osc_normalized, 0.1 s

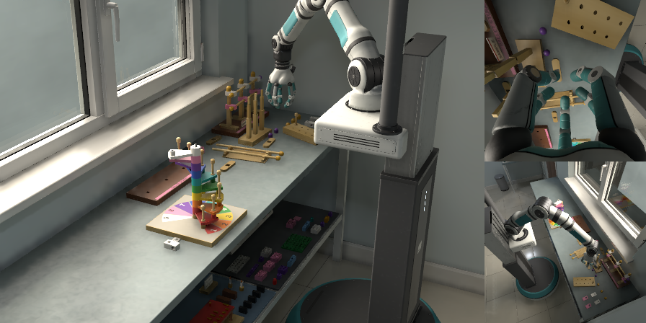R 529 -367 901, -1 1 -100, -54 84 1, 39, tips 0 -27 147, 26 -9 146, 16 22 147, -17 23 147, -27 -9 147. Base. Camera -553 2126 1865, 41 -81 -41, -89 -45 0

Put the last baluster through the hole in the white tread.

[-0.013, -0.142, -0.042, -0.001, -0.003, -0.015, 0.50, 0.000, 0.000, 0.000, 0.000, 0.000, 0.000, 0.000, 0.000, 0.000, 0.000, 0.000, 0.000, 0.000, 0.000, 0.000, 0.000, 0.000, 0.000]
